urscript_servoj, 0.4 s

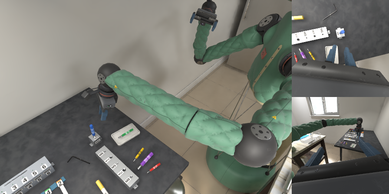R joints 39 25 -9 144 -96 70 -9, 512 -54 365, 23 97 -7, 95 -21 22, 110. L joints 99 54 -94 84 83 -83 -120, 926 469 167, 25 9 -96, 50 -86 5, 26. Torso joints 590. Camera 660 1010 798, 11 -73 -68, -99 -14 -1
servoj([0.6821, 0.4294, -0.1543, 2.5062, -1.6679, 1.2158, -0.1486]) # right
rq_move(0) # right
servoj([1.7221, 0.9462, -1.6353, 1.4598, 1.4402, -1.4566, -2.0915]) # left
rq_move(195) # left
set_torso([0.590])

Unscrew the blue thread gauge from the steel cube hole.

servoj([0.6722, 0.4305, -0.1530, 2.5111, -1.6690, 1.2136, -0.1540]) # right
servoj([1.6983, 0.8151, -1.6338, 1.1397, 1.6131, -1.5942, -2.3781]) # left
set_torso([0.594])
